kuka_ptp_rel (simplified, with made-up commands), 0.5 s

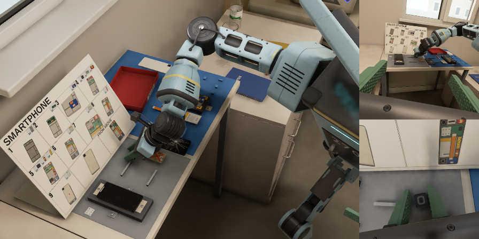R joints -34 107 42 109 -137 68 106, 525 -545 18, 40 -52 -75, -79 -61 0, 29. L joints 54 29 -2 135 -81 68 -29, 411 107 252, 17 -98 -7, -98 -16 -9, 110. Torso joints 316. Base. Camera 986 256 1081, -45 -54 -71, -76 65 -1

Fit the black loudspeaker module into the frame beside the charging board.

R: PTP_REL {A1 -0.05, A2 0.06, A3 -0.02, A4 -0.13, A5 0.00, A6 -0.08, A7 -0.04}
R: GRIP(19.1)
